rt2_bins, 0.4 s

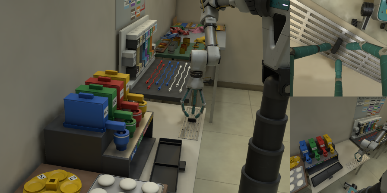R 212 -340 48, 0 0 -100, 43 90 0, 36, tips 0 -25 199, 21 12 200, -21 12 199. Base. Camera 765 1079 742, -20 -91 -37, -98 20 3

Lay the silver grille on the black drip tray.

0 128 129 114 128 128 128 203 128 128 128 128 128 128 128 128 128 128 128 128
